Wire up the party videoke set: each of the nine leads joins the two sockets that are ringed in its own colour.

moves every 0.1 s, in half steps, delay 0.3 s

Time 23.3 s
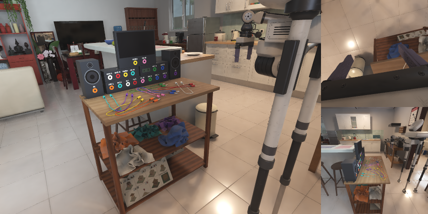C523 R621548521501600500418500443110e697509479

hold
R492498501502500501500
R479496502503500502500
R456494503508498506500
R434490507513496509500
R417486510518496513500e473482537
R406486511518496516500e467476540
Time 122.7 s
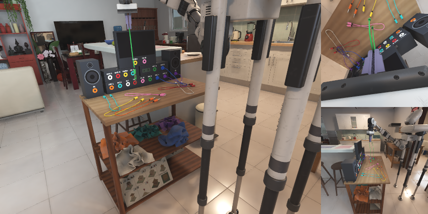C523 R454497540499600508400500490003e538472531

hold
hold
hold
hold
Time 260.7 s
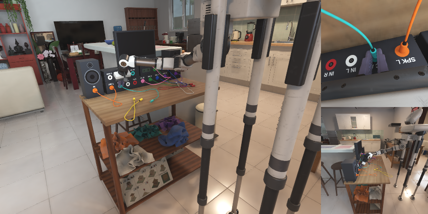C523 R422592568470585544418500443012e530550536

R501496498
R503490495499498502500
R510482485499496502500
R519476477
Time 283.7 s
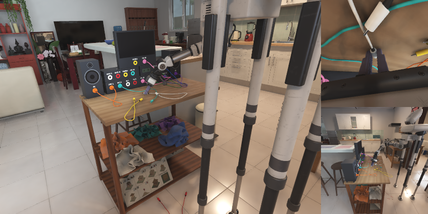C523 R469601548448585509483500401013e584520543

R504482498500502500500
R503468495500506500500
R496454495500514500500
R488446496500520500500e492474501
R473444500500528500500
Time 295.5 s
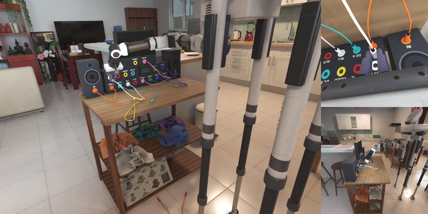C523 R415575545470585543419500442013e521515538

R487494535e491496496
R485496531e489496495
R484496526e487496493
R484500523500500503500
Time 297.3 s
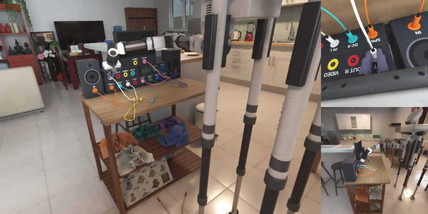C523 R409574558470585544418501443013e517516536

hold
R502500501500500500500
R501500498
hold
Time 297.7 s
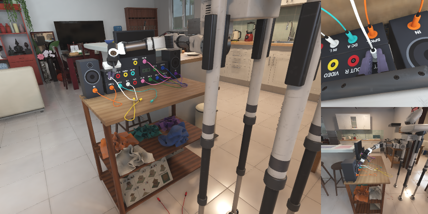C523 R409574558470585544418500443013e517516536

R500498497
R502494497
R506488492499498502500
R514478480497500500500
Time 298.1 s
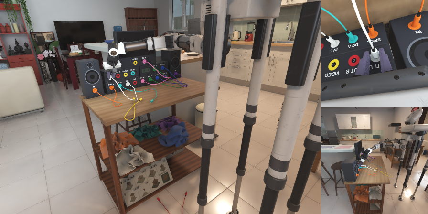C523 R410574558470585544418500443023e517516536

R524468470497500498500e517474507
R536460452493500495500e523466509
R550458437492500494500e535468513
R565464423489500492500e541472515
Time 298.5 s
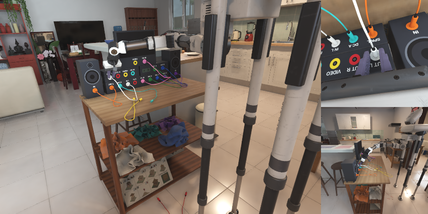C523 R410572557469585543418499442023e519515537

R576472417487502491500e546478515
R583480414487502491500e548480515
R585486416487502491500e545482513
R576490424489500492500
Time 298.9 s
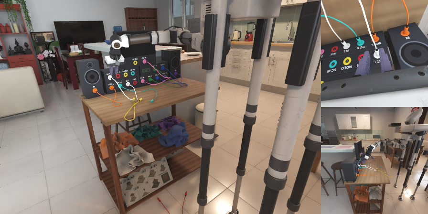C523 R420563544472588539418499442023e525508539

R565490436490500493500
R545494454492500494500
R529496469493500495500
R513500485
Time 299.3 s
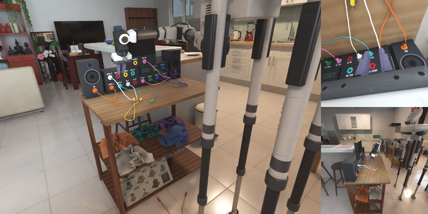C523 R437560528477592532418499443023e534505542

hold
hold
hold
R500500500 B495500500
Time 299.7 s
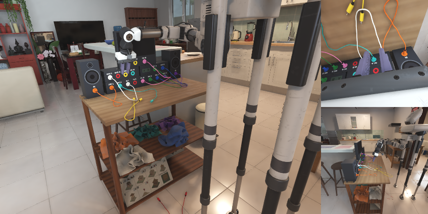C523 R444559521479594528418499443023e537505543

B482500500
B467500500
B457500500
B459500500
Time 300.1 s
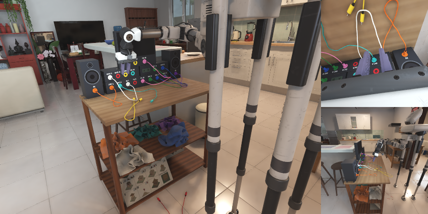C523 R444559520480594528418499443023e538505543

B472500500
hold
hold
hold
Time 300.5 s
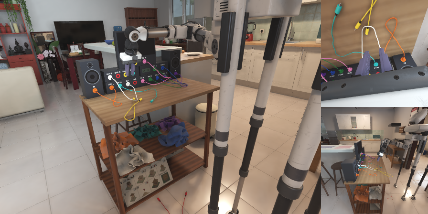C523 R453558507479594528418499443023e546505531

hold
hold
hold
hold
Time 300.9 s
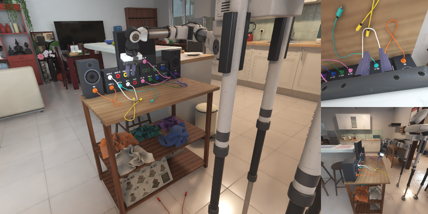C523 R454559507480594528418499443023e547505528

R503502495498500499495
R511502488498500496500
R521506478496500495500
R528508468493500495500
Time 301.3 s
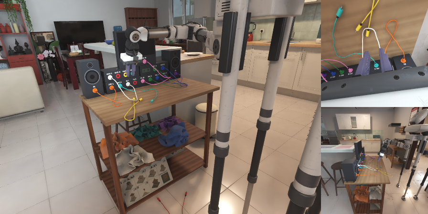C523 R454559507480594528418499443023e547505528

R539510456490500493500
R548512446487500491500e512506504
R558518433485500490500e512508504
R564524428484500488500e514516505
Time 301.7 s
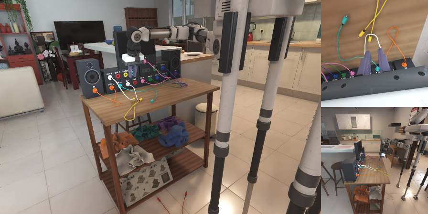C523 R458560502483595525418500443018e548506529

R569530424484500488500e514520505
R570534427484500488500e514524505
R567542427485500490500e509530504
R566550429485500490500e509532504
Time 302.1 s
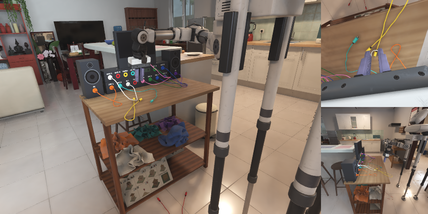C523 R470564488489598515418500443018e551508530

R559560434489500492500
R553568442490500493500
R546578452493500495500
R542588459495500497500
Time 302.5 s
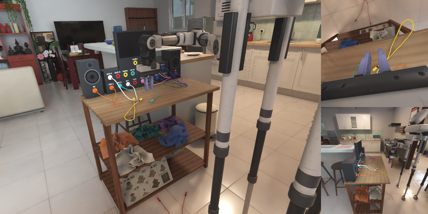C523 R484573474496600506418500443018e553513530

R533598467497500498500
R527604475497500498500e499552494
R519610484e499552492
R514614490500500500500e499552492
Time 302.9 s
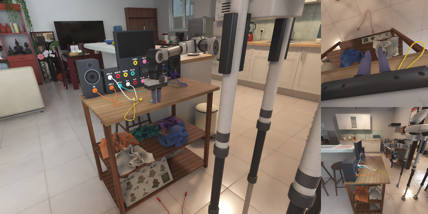C523 R493589464499600501418500443018e553523531

R513618492e498558489
R512620494502500501500
R512618494
R512618494e497560480
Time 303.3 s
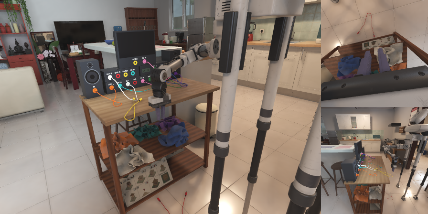C523 R496611461500600500418500443018e553534529

R511618491e495558479
R511618491502500501500e495560477
R514618490e498564472
R515618489e498562469
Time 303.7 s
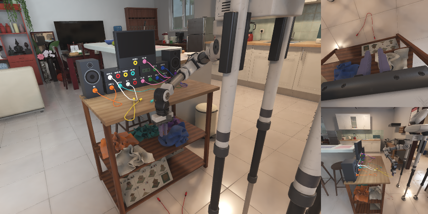C523 R498635459500600501418500443018e553546526

R514618488e497562466
R514616488502498501500e497562463
R514616488e496562460
R515616486e497562456
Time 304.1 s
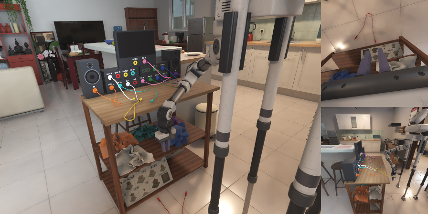C523 R501660457499600501418500443018e552559521

R515618486e498562452
R514616488e497560449
R514614488500500503500e498558444
R514610488e496556440
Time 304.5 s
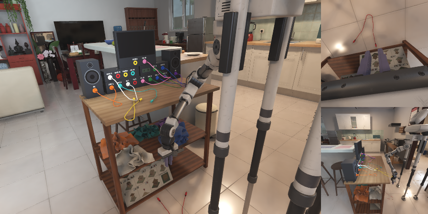C523 R503683454499600502418500443018e551572512

R513600489502500501500e496550440
R511588491e495546445
R509570491e497536453
R506554495
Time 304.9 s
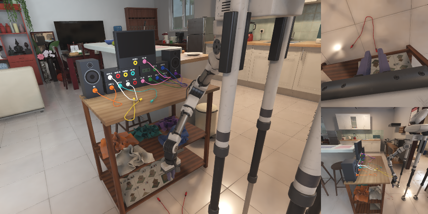C523 R506707451498600502418500443018e550584501

R502536497
R502524497
R501512498
hold
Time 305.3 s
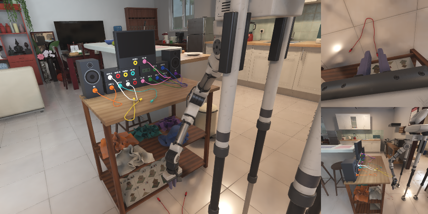C523 R508720450499600503418500443018e549591491

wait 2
R500502500
R500508500e500508500
R500518500e500518500
R500528500e499528502
